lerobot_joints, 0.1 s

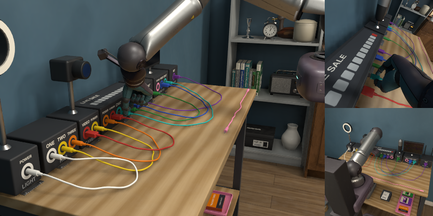R joints 4 73 46 75 90 -82 -14, 642 91 849, 32 0 -95, -6 -100 -1, 4, tips 12 32 124, 16 56 125, 7 46 63, -10 43 56, -22 41 51. Torso joints 727. Base. Camera 184 998 1196, 33 -89 -32, -94 -35 0
{"j1.pos": 4.3, "j2.pos": 73.5, "j3.pos": 46.0, "j4.pos": 74.9, "j5.pos": 89.8, "j6.pos": -81.5, "j7.pos": -14.2, "grip.pos": 4, "thumb_x.pos": 12.3, "thumb_y.pos": 31.8, "thumb_z.pos": 123.5, "index_x.pos": 16.1, "index_y.pos": 56.1, "index_z.pos": 125.1, "middle_x.pos": 6.9, "middle_y.pos": 45.6, "middle_z.pos": 62.5, "ring_x.pos": -10.3, "ring_y.pos": 42.8, "ring_z.pos": 55.7, "little_x.pos": -22.0, "little_y.pos": 41.5, "little_z.pos": 51.1, "t1.pos": 726.7, "forward.pos": 0.0, "left.pos": 0.0, "turn_left.pos": 0.0}

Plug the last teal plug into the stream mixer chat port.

{"j1.pos": 4.4, "j2.pos": 73.3, "j3.pos": 46.1, "j4.pos": 75.2, "j5.pos": 89.6, "j6.pos": -81.3, "j7.pos": -13.8, "grip.pos": 0, "thumb_x.pos": 19.7, "thumb_y.pos": 57.2, "thumb_z.pos": 113.7, "index_x.pos": 21.2, "index_y.pos": 30.9, "index_z.pos": 112.8, "middle_x.pos": 6.9, "middle_y.pos": 45.5, "middle_z.pos": 62.3, "ring_x.pos": -10.6, "ring_y.pos": 42.3, "ring_z.pos": 56.2, "little_x.pos": -21.4, "little_y.pos": 41.5, "little_z.pos": 51.8, "t1.pos": 726.7, "forward.pos": 0.2, "left.pos": 0.1, "turn_left.pos": 0.0}
